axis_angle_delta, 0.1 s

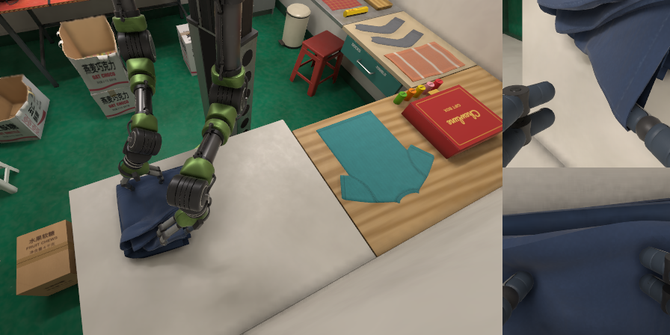R 430 100 56, 1 0 -100, -89 45 0, 83, tips 0 -51 146, 12 49 147, -12 49 147. L 492 360 153, 59 -22 -78, -73 27 -63, 50, tips 0 35 146, 12 -33 147, -12 -32 147. Base. Camera 504 617 865, -41 -28 -87, -63 77 5

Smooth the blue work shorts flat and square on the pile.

right position: 0.0 -0.1 -0.2; rotation: -0.22 0.74 -0.64 0.3; thumb: 0.0 0.0 0.0; index: 0.0 0.0 0.0; middle: 0.0 -0.1 0.0
left position: 0.6 -0.6 1.0; rotation: 0.70 0.65 -0.28 0.5; gripper: 4.9; thumb: 0.0 -0.1 0.0; middle: 0.0 0.0 0.0
base: 0.0 0.0 0.0
